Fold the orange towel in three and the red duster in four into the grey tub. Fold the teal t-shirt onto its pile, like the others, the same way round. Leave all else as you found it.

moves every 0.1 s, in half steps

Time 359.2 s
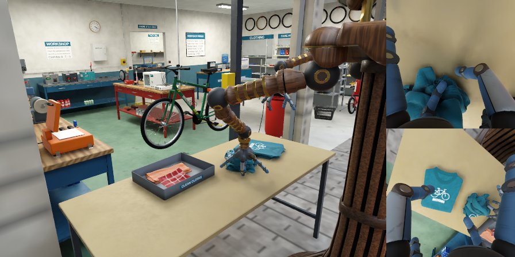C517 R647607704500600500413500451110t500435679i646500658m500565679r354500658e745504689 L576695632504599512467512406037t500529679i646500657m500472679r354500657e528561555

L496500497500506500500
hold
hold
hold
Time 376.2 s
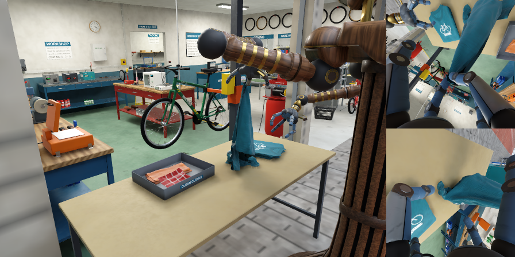C517 R645642680435565460425437521110t500435679i646500658m500565679r354500658e783569665 L577552633505572570487570430001t500508678i615500677m501487679r385500677e516499497

R498500496498502501500 L498494496
R501498497
hold
hold
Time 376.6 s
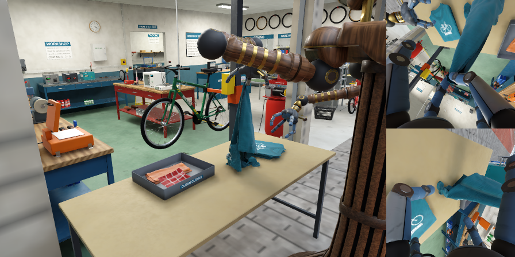C517 R645642680434564460425437522110t500435679i646500658m500565679r354500658e783570664 L577552633505571570486570430001t500508678i615500677m501487679r385500677e516500497

hold
hold
hold
R499496498 L500496496
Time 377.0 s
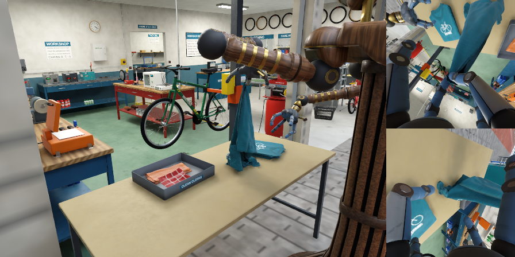C517 R645642680435564460425437522110t500435679i646500658m500565679r354500658e783569664 L577552633505571570486570430001t500508678i615500677m501487679r385500677e516500497

R499488498e495494503 L500488496e499492503
R501480497e495484503 L501480497e499482503
R501472497e495474504 L501472497e499476503
R500464496e495468504 L500464496e499470503
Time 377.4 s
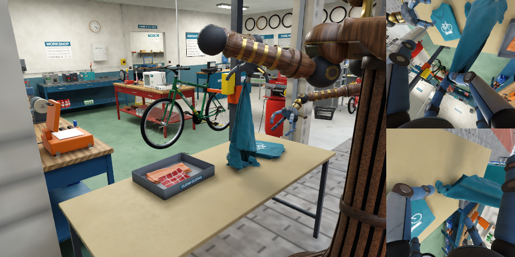C517 R645637680435564460425437522110t500435679i646500658m500565679r354500658e783566665 L577547633505571570486570430001t500508678i615500677m501487679r385500677e516496497

R500456496e495462504 L500454496e498462501
R501450497e495458504 L500448496e501458502
R501454497e495462504 L500454496e499462503
R499458498e495464503 L500458496e499464503
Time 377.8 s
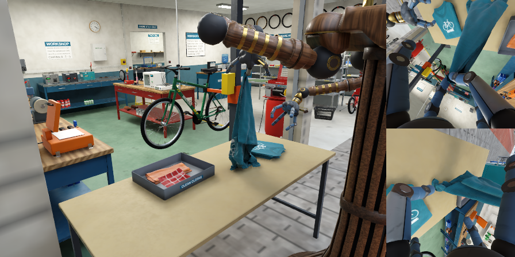C517 R645627680435564460425437522110t500435679i646500658m500565679r354500658e783557665 L577537633505571570486570430001t500508678i615500677m501487679r385500677e516487496

R498460496e493462504 L500460496e499464503
R500458496e495460503 L500460496e499462503
R501458497e495460503 L500458496e499462503
R501456497e495460503 L500456496e499460503
